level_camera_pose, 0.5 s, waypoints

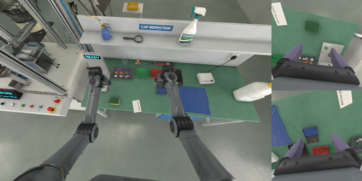R 219 745 398, 0 100 0, -100 0 9, 94. L -260 729 368, 0 100 0, -100 0 9, 94. Base. Camera 977, 0 91 41, 100 0 0
R555686349500600500400500509094 L435682342500600500400500509094 B500500500

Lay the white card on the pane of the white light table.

B510446501
